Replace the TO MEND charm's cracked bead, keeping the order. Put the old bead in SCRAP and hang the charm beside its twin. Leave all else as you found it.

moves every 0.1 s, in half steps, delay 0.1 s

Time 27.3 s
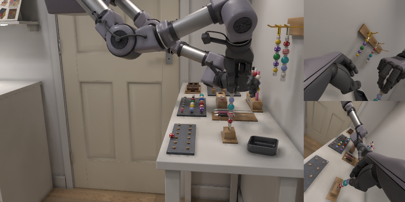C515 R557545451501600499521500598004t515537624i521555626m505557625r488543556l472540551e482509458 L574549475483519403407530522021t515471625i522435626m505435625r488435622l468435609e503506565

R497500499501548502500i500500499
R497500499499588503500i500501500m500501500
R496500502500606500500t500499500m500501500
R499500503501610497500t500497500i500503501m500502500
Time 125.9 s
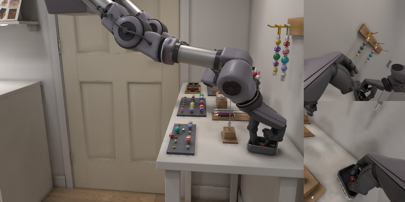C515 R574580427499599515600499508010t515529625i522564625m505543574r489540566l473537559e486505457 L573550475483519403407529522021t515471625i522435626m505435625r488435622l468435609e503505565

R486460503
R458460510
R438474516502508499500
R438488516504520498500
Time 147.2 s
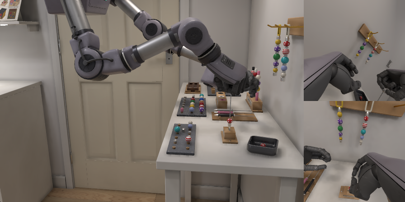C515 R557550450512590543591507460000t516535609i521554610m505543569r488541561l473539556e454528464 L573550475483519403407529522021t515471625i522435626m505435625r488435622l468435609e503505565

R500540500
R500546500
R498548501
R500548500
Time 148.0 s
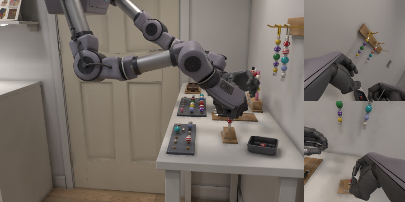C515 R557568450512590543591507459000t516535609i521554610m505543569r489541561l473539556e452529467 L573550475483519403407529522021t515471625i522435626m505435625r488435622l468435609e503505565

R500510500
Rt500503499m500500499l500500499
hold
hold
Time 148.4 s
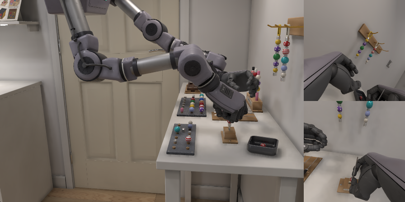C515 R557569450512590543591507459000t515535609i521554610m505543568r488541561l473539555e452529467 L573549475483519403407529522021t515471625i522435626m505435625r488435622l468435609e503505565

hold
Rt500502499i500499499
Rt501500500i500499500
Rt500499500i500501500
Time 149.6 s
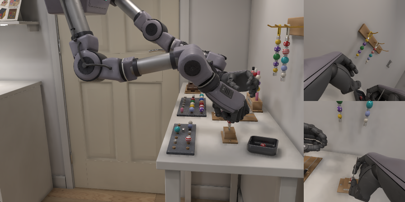C515 R557569450512590543591507459004t515532609i522560610m505543573r489540565l473537559e452529467 L573550475483519403407529522021t515471625i522435626m505435625r488435622l468435609e503505565

R496498475t500497500i500504500
R482496464
R459496467500496500500
R435498475500492500500
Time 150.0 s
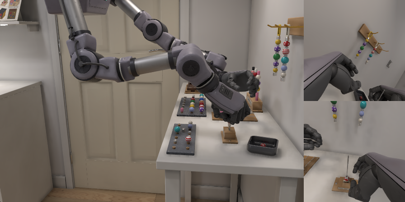C515 R553568444511590543592507460009t515529609i522564610m505543574r489540566l473537560e448528461 L573549475483519403407529522021t515471625i522435626m505435625r488435622l468435609e503505565

R418502477500486500500
R414506472500482500500
R419510461502482499500
R427510454502484499500
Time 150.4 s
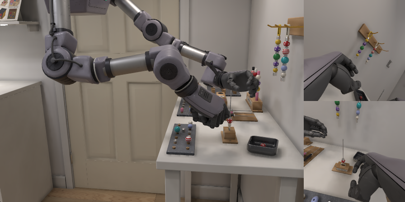C515 R535570438507590543595507471009t515529609i522564610m505543574r489540566l473537560e430525448 L573550475483519403407529522021t515471625i522435626m505435625r488435622l468435609e503505565

R433510453500484500500
R449516466500488500500
R469526482
R485526497
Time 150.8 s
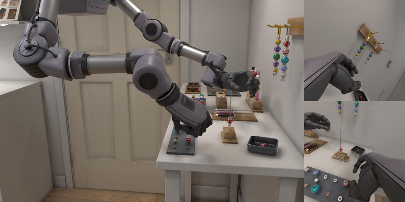C515 R523573431503590544598507479009t515529609i522564610m505543574r489540566l473537560e420518438 L573549475483519403407529522021t515471625i522435626m505435625r488435622l468435609e503505565

hold
hold
hold
R504512516
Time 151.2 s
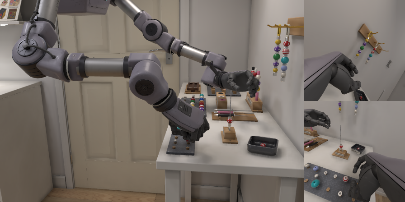C515 R523575431503590544598507479009t515529609i522564610m505543574r489540566l473537560e420518439 L573549475483519403407529522021t515471625i522435626m505435625r488435622l468435609e503505565

R507522530
R505526531501500502500
R500520518
R499514507
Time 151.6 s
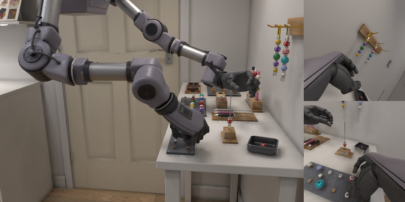C515 R524579436503590544597507479009t515529609i522564610m505543574r489540566l473537560e422522445 L573550475483519403407529522021t515471625i522435626m505435625r488435622l468435609e503505565

R499510503
R501506502
hold
hold
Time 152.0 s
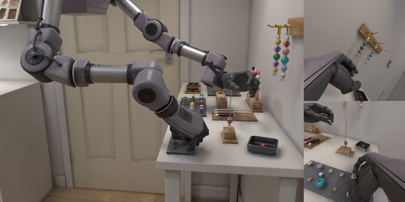C515 R524581437503590544597507479009t515529609i522564610m505543574r489540566l473537560e422523446 L573549475483519403407529522021t515471625i522435626m505435625r488435622l468435609e503505565

Rt500504500i500498500
Rt500507500i499495500
Ri499495500
Rt500499500i499494500
Rt501499499i500498499
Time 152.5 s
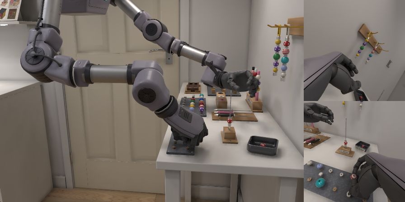C515 R524581437503590544597507479003t515534609i522560610m505543574r489540566l473537560e422523446 L573550475483519403407529522021t515471625i522435626m505435625r488435622l468435609e503505565

Rt501501498i500498498m500500498r500500498l500500498
Rt501504498i500498498m500500497r500500497
Rm500500497l500500497
Rm500500497r500501498
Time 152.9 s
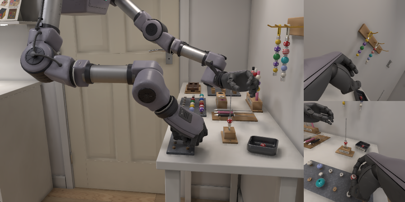C515 R524581437503590544597507479004t516532608i522559610m505543572r489540563l473537558e422523446 L573550475483519403407529522021t515471625i522435626m505435625r488435622l468435609e503505565

Rt500503499r500501498l500501498
Rm500501498
R500498500
R500488500
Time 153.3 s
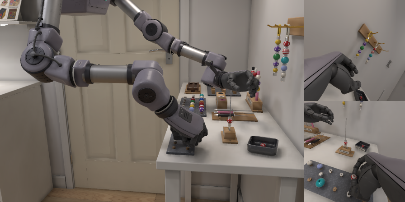C515 R524581437503590544597507479004t515532608i522559610m505544569r488541561l473538555e422523446 L573550475483519403407529522021t515471625i522435626m505435625r488435622l468435609e503505565

R500476500
R505464504
R511456508500502500500
R521448514500506500500
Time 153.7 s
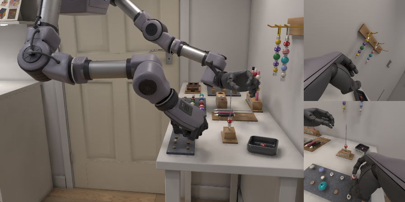C515 R525574438503590544597507478004t515532608i522559610m505544569r488541561l473538555e421522444 L573550475483519403407529522021t515471625i522435626m505435625r488435622l468435609e503505565

R531440520500510500500
R539430527500512500500
R543424532500514500500
R546420533500514500500
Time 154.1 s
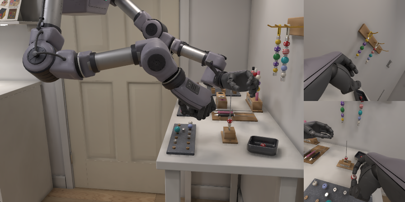C515 R532559443507590543595507470004t515532608i522559610m505544569r488541561l473538555e426524446 L573550475483519403407529522021t515471625i522435626m505435625r488435622l468435609e503505565

R548422532502514499500
R549428529502512499500
R549442525500510500500
R554464517500508500500
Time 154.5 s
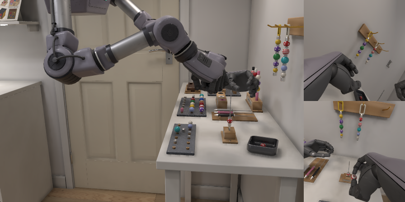C515 R543544449511590543592507461004t515532608i522559610m505544569r488541561l473538555e439527454 L573550475483519403407529522021t515471625i522435626m505435625r488435622l468435609e503505565

R556488509500504500500
R550502506
R543508505
R530512505
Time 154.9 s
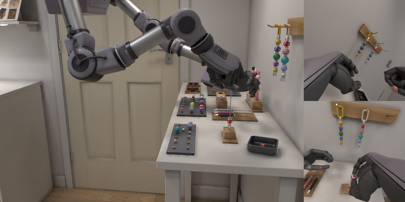C515 R554543450512590543591507460004t515532608i522559610m505544569r488541561l473538555e452527461 L573549475483519403407529522021t515471625i522435626m505435625r488435622l468435609e503505565

R519514502
R509510500
hold
hold
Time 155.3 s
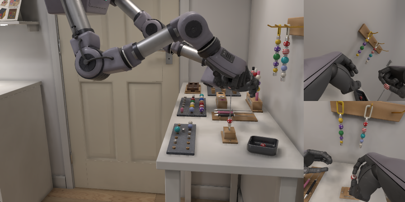C515 R557545451512590543591507460004t515532608i522559610m505544569r488541561l473538555e455527463 L573550475483519403407529522021t515471625i522435626m505435625r488435622l468435609e503505565

R500500500
hold
R500502500
R501504502
R501508502
R500508500
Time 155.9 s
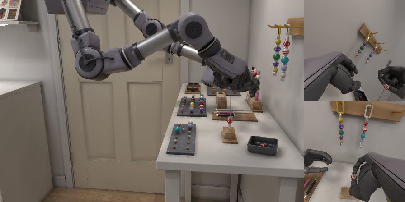C515 R557546451512590543591507460004t515532608i522559610m505544569r488541561l473538555e455527463 L573549475483519403407529522021t515471625i522435626m505435625r488435622l468435609e503505565

R499510498
R500516500
R500524500
R500530500
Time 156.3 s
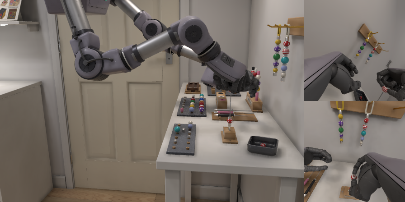C515 R557549451512590543591507459004t515532608i522559610m505544569r488541561l473538555e454528464 L573549475483519403407529522021t515471625i522435626m505435625r488435622l468435609e503505565

R500538500
R500544500
R500546500
R500544500
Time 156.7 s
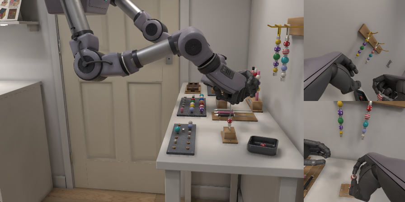C515 R557558451512590543591507460004t515532608i522559610m505544569r488541561l473538555e453529466 L573550475483519403407529522021t515471625i522435626m505435625r488435622l468435609e503505565

R500538500
R500534500
R500526500
R500518500
